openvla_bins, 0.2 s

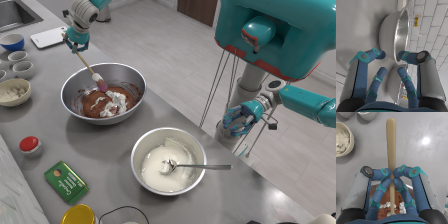R -395 -270 896, -51 38 77, 86 24 46, 9, tips 0 -11 120, 11 0 120, 0 11 120, -11 0 121. L 217 54 743, -81 58 -6, 16 13 -98, 35, tips 0 24 123, 25 0 123, 0 -24 123, -24 0 123. Camera 1614, 4 -66 -75

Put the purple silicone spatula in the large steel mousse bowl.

129 143 136 139 120 139 0 128 128 128 128 128 128 128 128 128 128 128 128 128 128 128 128 128 128 70 128 128 128 128 128 128 128 128 128 128 128 128
